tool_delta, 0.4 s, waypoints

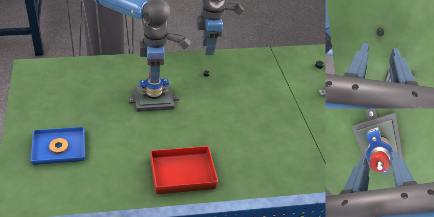R 9 949 1121, 0 100 0, 4 0 -100, 42. L 186 937 1252, 0 100 0, 12 0 -99, 40. Base. Camera 1059, 3 70 71, 100 -4 0

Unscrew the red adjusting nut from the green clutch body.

R500500499500500499458 L500500500 B500500500
